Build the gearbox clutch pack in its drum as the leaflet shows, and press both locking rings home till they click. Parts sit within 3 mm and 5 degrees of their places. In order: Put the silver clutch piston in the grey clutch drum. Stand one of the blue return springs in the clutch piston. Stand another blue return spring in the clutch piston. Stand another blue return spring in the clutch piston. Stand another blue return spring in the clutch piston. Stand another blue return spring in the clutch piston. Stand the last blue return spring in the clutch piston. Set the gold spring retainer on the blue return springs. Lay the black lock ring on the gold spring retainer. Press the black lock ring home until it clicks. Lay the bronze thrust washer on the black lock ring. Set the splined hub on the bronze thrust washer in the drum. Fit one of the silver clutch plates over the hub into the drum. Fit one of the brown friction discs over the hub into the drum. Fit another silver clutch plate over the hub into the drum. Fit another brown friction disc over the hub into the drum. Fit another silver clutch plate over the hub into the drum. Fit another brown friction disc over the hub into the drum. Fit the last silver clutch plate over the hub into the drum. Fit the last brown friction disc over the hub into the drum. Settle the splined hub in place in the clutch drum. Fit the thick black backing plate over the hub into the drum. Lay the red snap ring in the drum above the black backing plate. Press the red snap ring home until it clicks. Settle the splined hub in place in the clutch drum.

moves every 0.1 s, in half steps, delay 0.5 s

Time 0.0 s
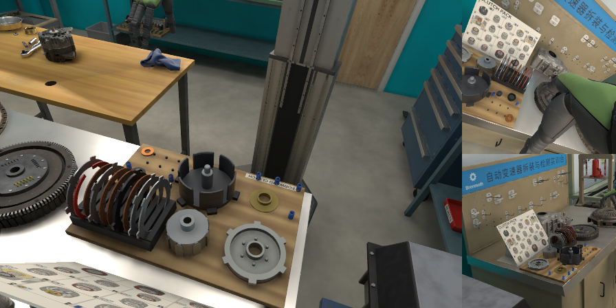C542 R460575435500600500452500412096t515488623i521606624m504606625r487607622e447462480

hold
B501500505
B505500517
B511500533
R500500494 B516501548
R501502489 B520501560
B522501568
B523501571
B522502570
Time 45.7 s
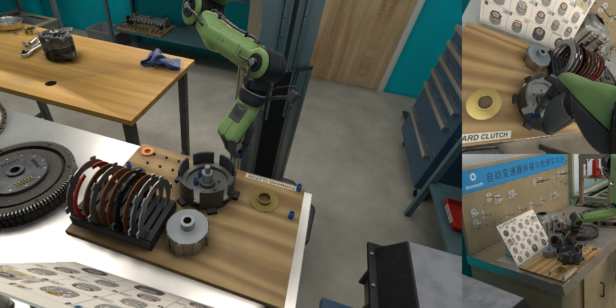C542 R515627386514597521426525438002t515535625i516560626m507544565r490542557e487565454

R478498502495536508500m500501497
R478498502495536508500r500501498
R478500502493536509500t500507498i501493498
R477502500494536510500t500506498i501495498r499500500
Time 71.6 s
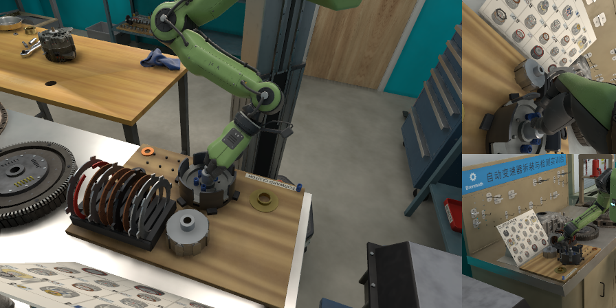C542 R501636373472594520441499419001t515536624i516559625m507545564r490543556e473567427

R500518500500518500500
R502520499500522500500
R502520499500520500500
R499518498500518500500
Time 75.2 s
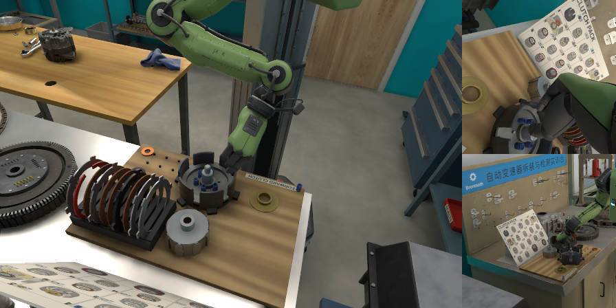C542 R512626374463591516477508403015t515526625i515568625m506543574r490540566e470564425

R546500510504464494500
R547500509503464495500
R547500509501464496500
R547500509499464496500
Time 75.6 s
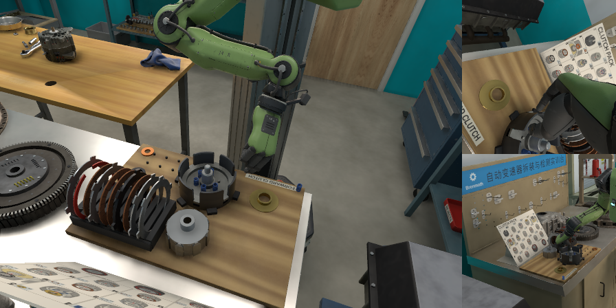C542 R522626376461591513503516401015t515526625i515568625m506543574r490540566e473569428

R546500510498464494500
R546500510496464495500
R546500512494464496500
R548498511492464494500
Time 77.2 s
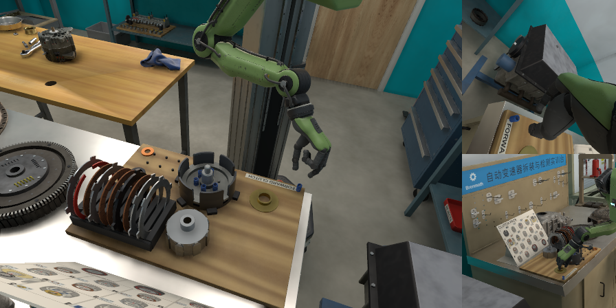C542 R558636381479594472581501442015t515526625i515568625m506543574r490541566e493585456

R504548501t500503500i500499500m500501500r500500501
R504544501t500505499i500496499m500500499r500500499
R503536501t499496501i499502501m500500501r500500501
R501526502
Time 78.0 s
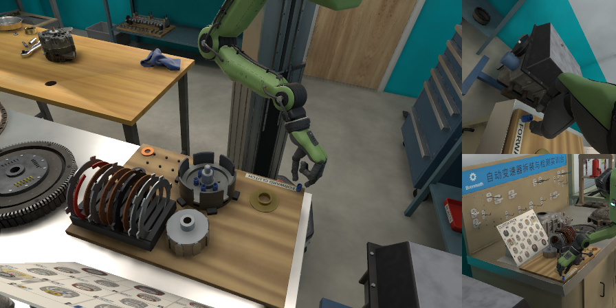C542 R559646381481594472582500442008t515531624i516565625m506544573r490540565e497587459

R500500500t500506500
Rt500506500i501493500
Rt500503499i501496499
Rt500507498i501492498m500500498r500500499
Rt500509497i501490497m500500497r500500497
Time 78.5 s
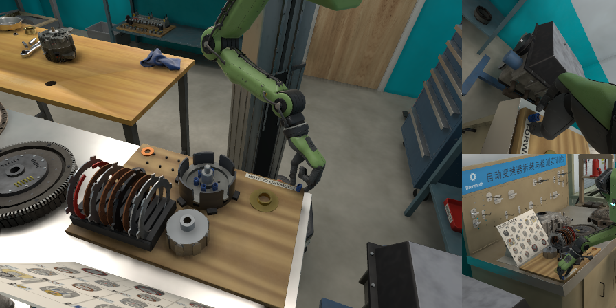C542 R559649382481594472582500443012t515527625i515567626m506543574r490540566e499588459

R500496500t501509498m500500497
R501480496m500500497r500500497
R502460487501502502500m500500497r500500497
R502444470499506503500m500500497
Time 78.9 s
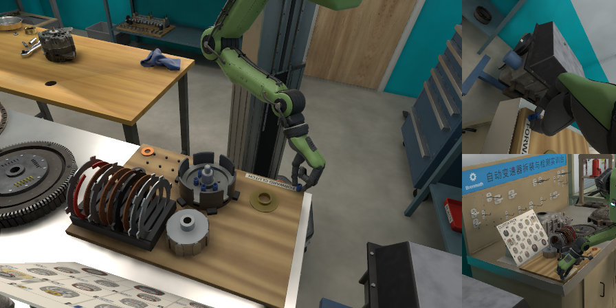C542 R559649382481594472582500443003t515533625i516560626m506543574r490540566e499588459

R505436452499508503500t500507498i501493498m500500497r500500497
R507434445497510503500t500506498i501494498m500500497r500501497
R506434443497512503500t501505498m500500497
R506442449497512503500i501495498m500501498r500501499
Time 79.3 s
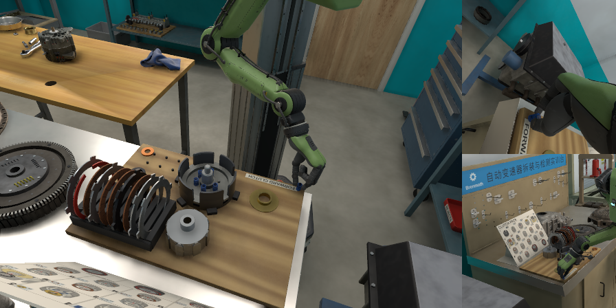C542 R559648381481594472582500443001t515534624i516558625m506543571r490541563e498587459

R506454460499512503500t501506498i501494498
R501472478t501508498i501493498r500501500
R499490492i501492498m500500499r500501499
Rm500500498
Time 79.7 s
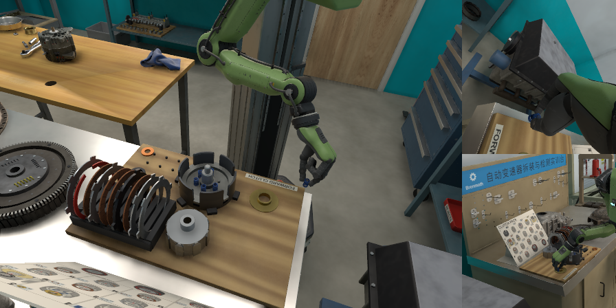C542 R560635373477593472579501438002t515534624i516558626m506544567r490541559e497589449

Rr500501498
hold
B500500493
B500500480
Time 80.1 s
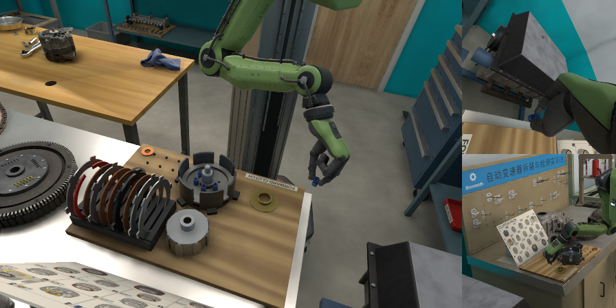C542 R561625365474593473574501432002t515534624i516558625m506545565r490542558e499591439

B500500463
R498498501 B500500450
B500500440
R498500501t500507498i501493497r500499501 B500500433
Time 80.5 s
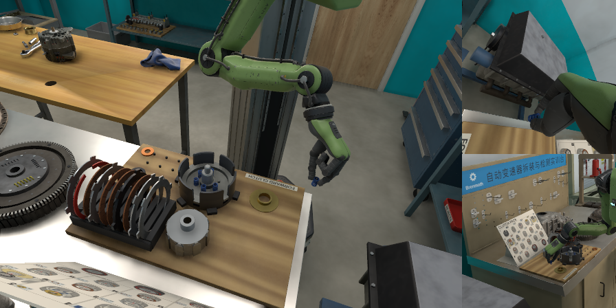C542 R561625364474593473574501432002t515534624i516558626m506545563r490543556e499590439

Rm500500501 B500500427
Ri501493498 B500500425
Rt500508498i501492498 B500500426
Rt501508498m500500499 B500500431
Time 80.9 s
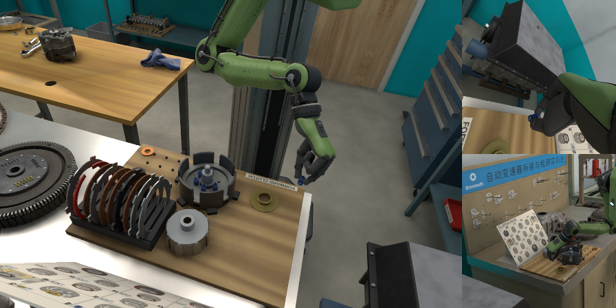C542 R550625365471593475567501426002t515534624i516558626m506545563r490543556e495590445

Rr500501499 B500500438
B500500449
B500500461
R501498499500500500500t500506499i501493498r500500501 B500500475
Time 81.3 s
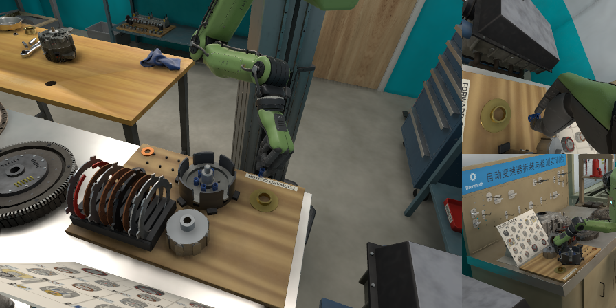C542 R526625370467593482550501413002t515534624i516558625m506545564r490542557e490590460

Ri501494498m500500501r500499501
R503500497t501505499m500500502r500499502
R501500498t501504499i501496499m500500503r500499502
Rt501503499i501497499m500499503r500499503
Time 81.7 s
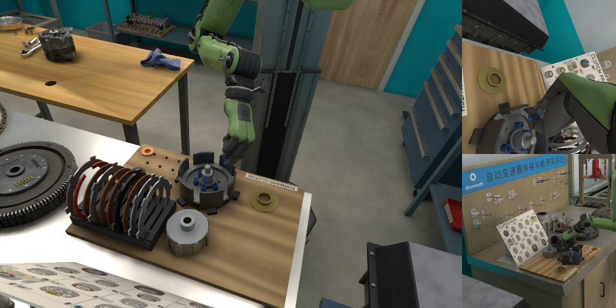C542 R505625380464593489532501405002t515535624i516558626m506545563r490543556e487590476

Rt500502499i500498499m500499503r500499503
Rm500499503r500499503
Rt500503499i500497499m500500503
Rt500507498i501493498m500500501
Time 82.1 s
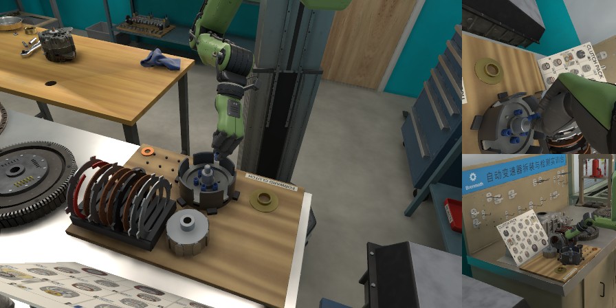C542 R502625381464593490529501404002t515534625i516558626m507545564r490543557e488590477

Rt500509498i501492498m500501498r500501498
Rm500500497
Rt501508498i501492498m500500497r500501497
R501496498t501507498m500500497r500501497
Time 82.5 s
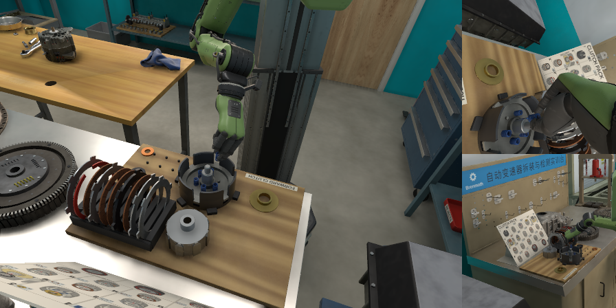C542 R503625381464593490529501404003t515533624i516559625m507543568r490541561e488590477

R503500497t501505498i501494498
R505528497500500497500t501504499i501495498m500501500r500499500
R505558497500500494500t501503499i501496499m500500502r500499502
R503562497500500494500t500505499m500500503r500499503
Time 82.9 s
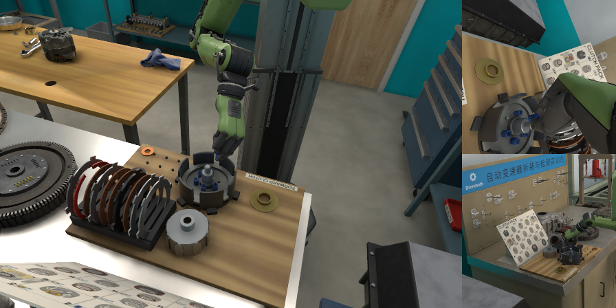C542 R503625381463593490529501404001t515535624i516559626m507544567r490542560e488590477

R501550498t500508498i501493498m500500501r500500501
R502528501500500497500m500500499r500501499
R502510501t501506499
Rt501505499i501494498
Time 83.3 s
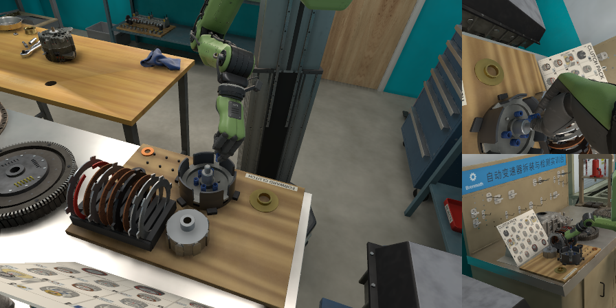C542 R503629381465593490529501404002t515534624i516558625m507544565r490542558e490591478

Rt501504499i501496499m500500501r500499501
R500502500t500503499i500497499m500500502r500499502
R498512499m500499503r500499503
R498524499500498500500i500497499m500499503r500499503
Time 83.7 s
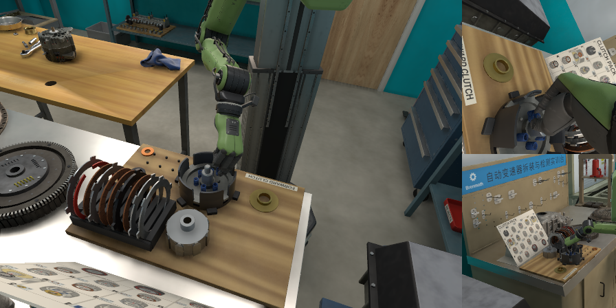C542 R504638380467594490529500404002t515535624i516558626m507544567r490542559e492592479

R500524500t500502499i500498499m499500503r500499503
R500518500500498500500t500503499i500497499
R500516500t501505499i501495499
R500514500t501509498i501492498m500500499r500501499
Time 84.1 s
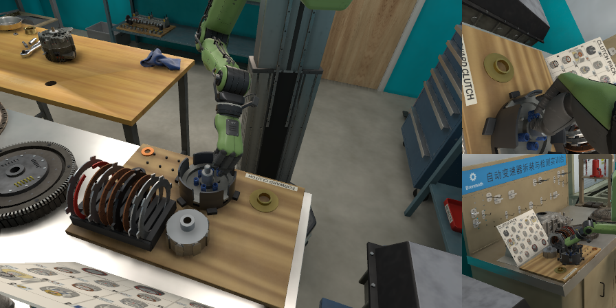C542 R504638380467594490529500404003t515534625i516559626m507544567r490542560e492592479

Ri502491497m500500497r500500497
Rr500500497
Rt500506498i501494498m500500497r500500497
Rt500505499i500495499r500501498
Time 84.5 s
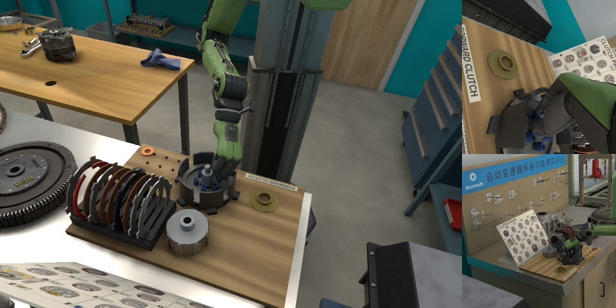C542 R503643380467594490530500405003t515534624i516559625m506544570r490540563e493592479

Rt500503499i500497499m500500499r500501500
Rt500501500i500498500m500500501r500500501
Rt500499500i501500500r500499501
Rt500498500i500502500
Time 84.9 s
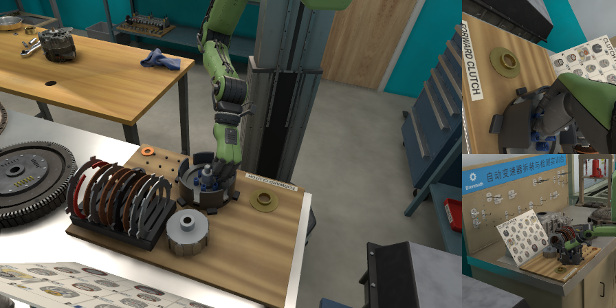C542 R503644380468594489530500405002t515534624i516558625m506544568r490541560e494592479

Rt500497500i500503499
Rt500497500i499504500
Rm500500501r500500501
Ri499502500m500500502r500500503
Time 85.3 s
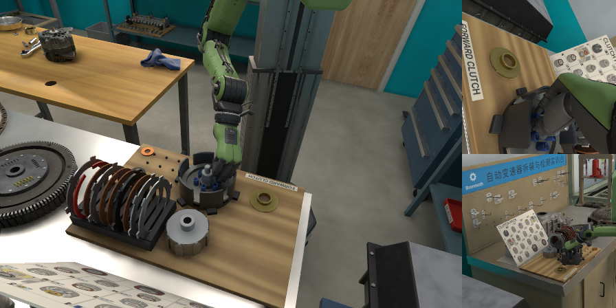C542 R503644380468594490530500405003t515534625i516559626m506544567r490542559e494592479

Rm500500502r500500505
Rm500500502
Rm500500502r500500503
R500490500m500500502
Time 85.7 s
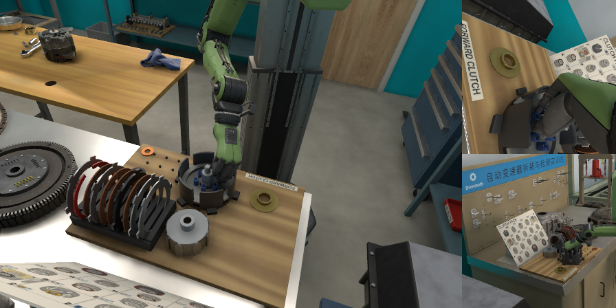C542 R503644380468594490530500405007t515531625i516562625m506544568r490541560e494592479

R502476501m500500502
R502460501500500503500m500500502
R501448498500502503500m500500502
R501446498500502503500m500500502
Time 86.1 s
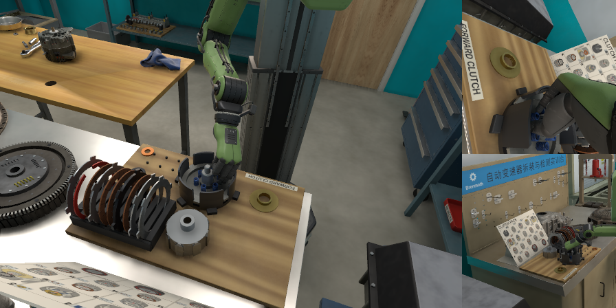C542 R503644380468594490530500405009t515530625i515563625m506544570r490540564e494592479

R500454500500500503500
R500472500
hold
hold
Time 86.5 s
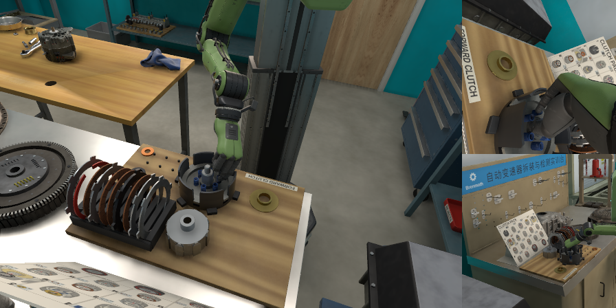C542 R503640381467594490530500405009t515530625i515564625m506544572r490540566e492592479

hold
Rt500499500i500502501m500500501
Rt500490501i500513502m499501511
Rt500475502i502526502m498511533
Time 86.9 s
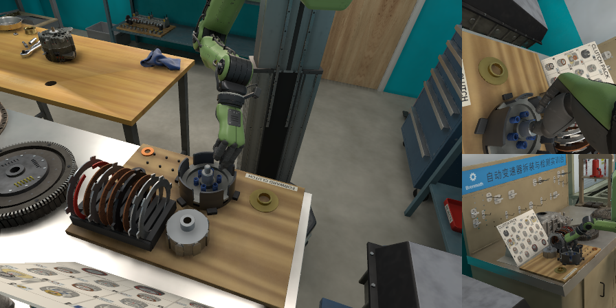C542 R503630380465593490530500404009t515530625i515564625m506544574r490540566e490591478

Rt500465500i505534499m498541547
Rt500468497i505527497m500554538
Ri507516496m502550517
Rm502528502
hold
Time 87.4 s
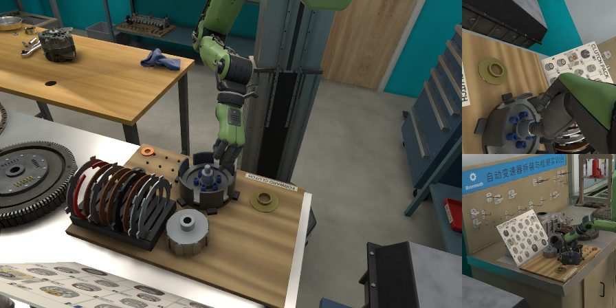C542 R503630380465593490529500404026t515520626i516577628m506544588r490540566e490591477

hold
R526500491502506491500t500508501i500494500m500491500
R554500480503512481500t500511501i500491499m500488500
R579498470504514474500t500515501i500491499m500488500
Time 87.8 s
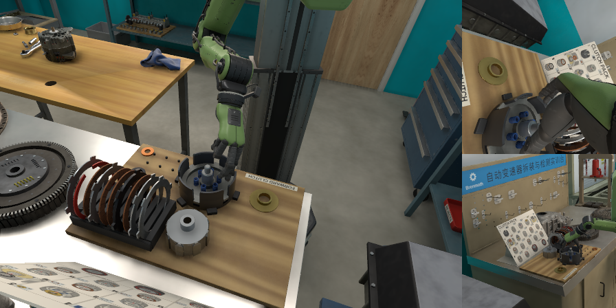C542 R503630380465593490529500404096t515490624i522603625m506600626r490540566e490591477

R592498466506514471500t500512500i500491499m500488500
R598504466508510470500t500512500i500488500m500488500
R593514469505508473500t500506500i500494500m500490500
R565534480504504480500t500505500i500494500m500495500
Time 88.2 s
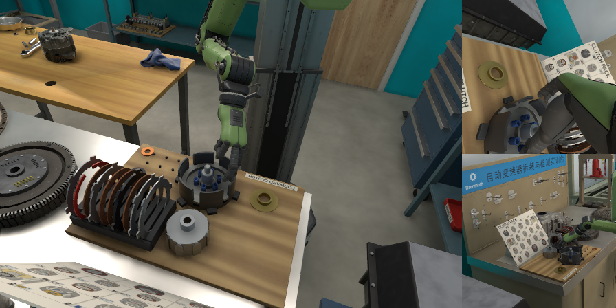C542 R507630379469595491527500404092t515492624i524598626m506601625r490540566e492592477

R536548489502502489500t500502500i500499500m500499500
R514536496t500506500i500496500m500498500r500500499
Rt500501500i500499500m500499500r500500501
Rt500505500i500497500m500496500r500500499
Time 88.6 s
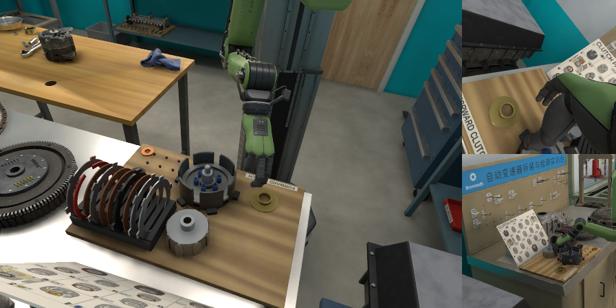C542 R527631373488599498518500402061t515508624i523584625m506585625r490540566e513599468

Rt500499500i500501500m501500500r500500501
R502502501i500501500
R500520500i500501500m500501500
R501538498
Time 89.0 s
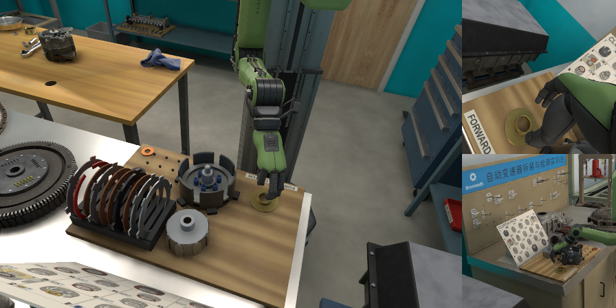C542 R534639370495600499516500401053t515513624i523581625m506581625r490540565e521600466

R501546498
R502544501
R502536501
R500526500
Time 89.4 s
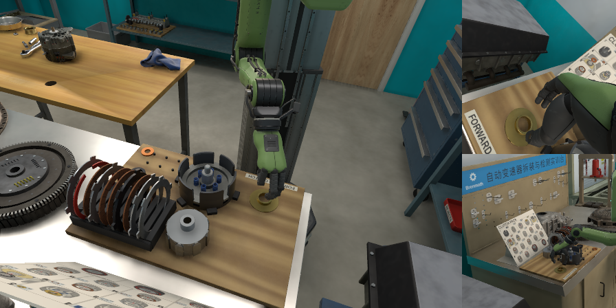C542 R534639370496600499516500401053t515513624i523581625m507581625r490540566e521600466

R500514500
hold
hold
Rt500505500i500496500m500496500
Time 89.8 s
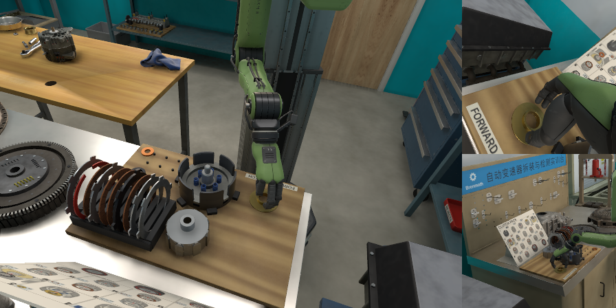C542 R534648370496600499516500401053t515512624i523581625m506581625r490540566e522600467

R500502500t500512500i500488500m500488500
Rt500512500
Rt501506499i500498500m500498499
Rt501516497i499495499m500494498r500500497
Rt502525493i499490497m500489496
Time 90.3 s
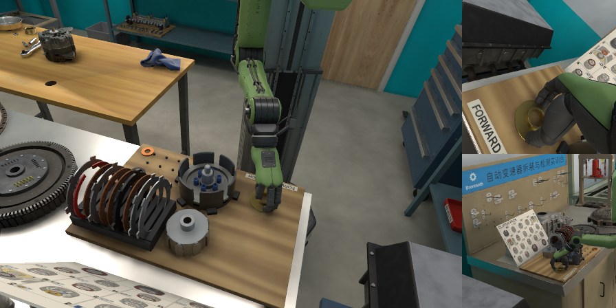C542 R534651370496600499516500401053t515512624i523581625m506581625r490540566e522600467

Rt502525493i499487497m500487496r500500497
Rt502525492i499485496m499485495r500500497
Rt502525492
Ri498486497r500500497
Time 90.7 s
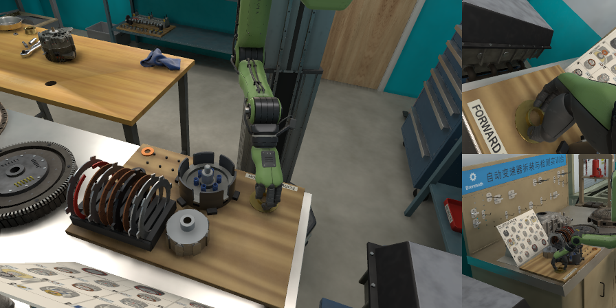C542 R534651370496600499516500401034t515523624i523572625m506572625r490540566e522600467

Rt502526492r500500497
R498498499
R498486499r500501497
R498466499t502524493i499488497m500487496
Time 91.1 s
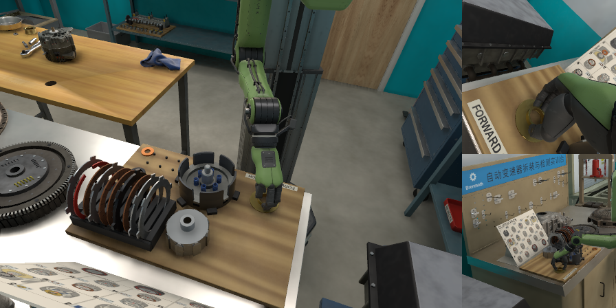C542 R534651370496600499516500401031t515524624i524570625m506571625r490541562e522600467

R500436500t502522493m501488496
R497416500500502500500t502521494i499489497m501489497r500501499
R483408501501508498500t502520495i498490498
R466416503503514500500t501519495m499490497r500501499
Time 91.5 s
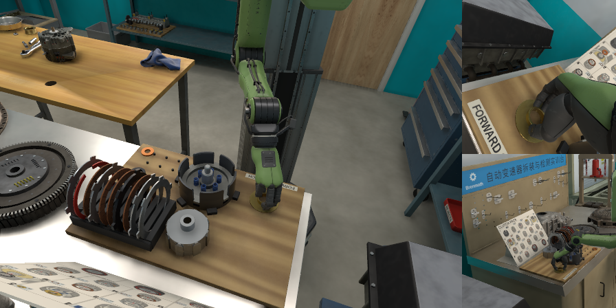C542 R534651370496600499516500401031t515524624i524570625m505570625r490541559e522600467

R444446504503522500500i498491498r500501499
R427478505503530500500t501518496i499491498
R417496508503534500500t502517496
R416500509500534500500
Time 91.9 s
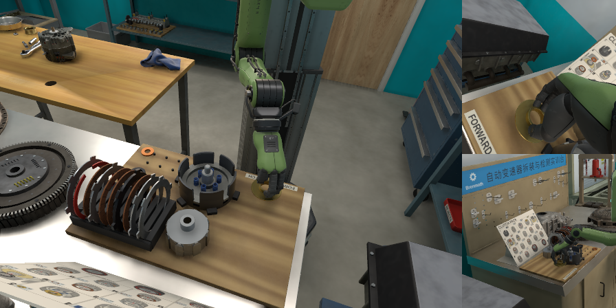C542 R533634370496600499514500401031t515524624i524570625m507571625r490542556e520600465

R423500507499530502500m500491497
R438500505496524502500
R463500503497514500500
hold
